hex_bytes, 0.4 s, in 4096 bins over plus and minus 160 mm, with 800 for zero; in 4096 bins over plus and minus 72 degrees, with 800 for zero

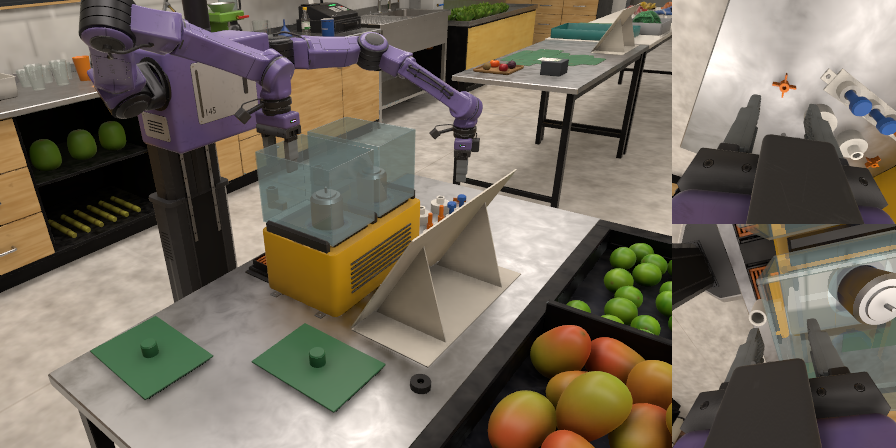R -144 433 1182, 0 100 0, 77 -1 -63, 54. L 360 630 1561, 1 100 1, -28 1 -96, 54. Base. Camera 718, -2 45 89, 100 4 0

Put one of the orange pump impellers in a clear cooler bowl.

8058065A28008008006DE7EC806A317EF7FB8016D1800800800
